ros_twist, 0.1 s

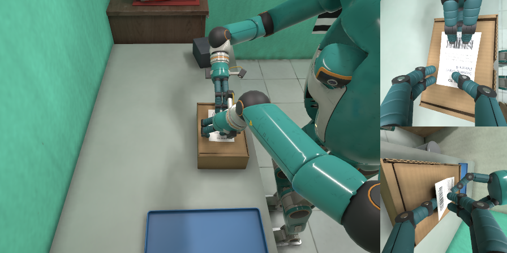R 408 -3 899, 1 81 -58, 0 58 81, 15, tips 0 -18 146, 12 14 146, -12 14 147. L 429 80 893, 25 -43 -87, -97 -7 -24, 30, tips 0 24 146, 12 -23 146, -12 -22 146. Base. Camera 514 585 1500, -1 -65 -76, -100 2 0

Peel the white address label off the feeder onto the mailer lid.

right_twist: {linear: {x: -0.004, y: -0.011, z: 0.002}, angular: {x: 0.00, y: 0.00, z: 0.00}}
right_gripper: {position: 0.013}
right_thumb: {thumb_x: 0.000, thumb_y: 0.011, thumb_z: 0.002}
right_index: {index_x: 0.000, index_y: 0.000, index_z: 0.000}
right_middle: {middle_x: 0.000, middle_y: 0.000, middle_z: 0.000}
left_twist: {linear: {x: 0.000, y: 0.000, z: 0.000}, angular: {x: 0.00, y: 0.00, z: 0.00}}
left_gripper: {position: 0.040}
left_thumb: {thumb_x: 0.000, thumb_y: 0.000, thumb_z: 0.000}
left_index: {index_x: 0.000, index_y: 0.000, index_z: 0.000}
left_middle: {middle_x: 0.000, middle_y: 0.000, middle_z: 0.000}
cmd_vel: {linear: {x: 0.000, y: 0.000}, angular: {z: 0.00}}
